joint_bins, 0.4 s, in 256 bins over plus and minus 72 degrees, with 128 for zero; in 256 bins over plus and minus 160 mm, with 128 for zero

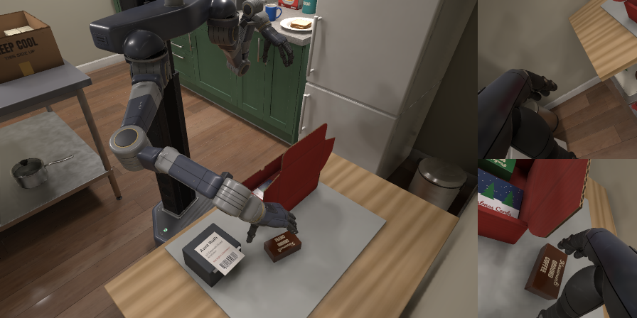R joints 55 77 -83 50 109 -71 -68, 585 -364 899, -1 0 -100, 56 83 0, 96, tips 15 -12 123, 21 106 124, 4 106 125, -13 107 122, -28 104 102. L joints 101 45 -29 140 91 -115 2, 267 322 1059, 14 -3 -99, -98 16 -14, 96, tips 15 11 123, 21 -105 125, 4 -105 125, -13 -105 122, -28 -103 103. Torso joints 570. Base. Camera 793 -863 1618, -39 65 -65, 86 51 -1

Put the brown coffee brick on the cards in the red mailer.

114 127 128 112 132 128 119 255 128 128 128 128 128 128 128 128 128 128 128 128 128 128 128 128 128 128 128 128 128 128 255 128 128 128 128 128 128 128 128 128 128 128 128 128 128 128 128 128 128 128
